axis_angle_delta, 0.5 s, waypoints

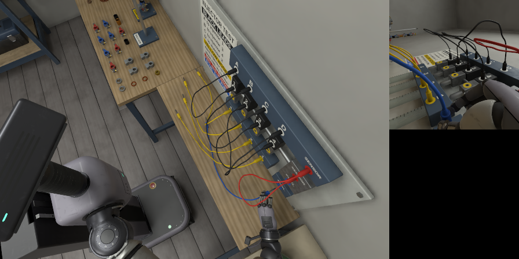R 548 -256 948, 60 61 -52, 1 65 76, 3, tips 12 29 105, 13 50 105, 6 37 54, -8 36 48. Base. Camera 342 -254 1819, 10 38 -92, 89 -44 -8

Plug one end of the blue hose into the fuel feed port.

position: 1.9 0.1 0.0; rotation: -0.04 0.61 0.79 1.0; gripper: 0.0; thumb: 0.1 0.8 -0.2; index: 0.1 -0.8 -0.3; middle: 0.0 0.0 -0.1; ring: 0.0 0.0 0.0
base: 0.0 0.0 0.0
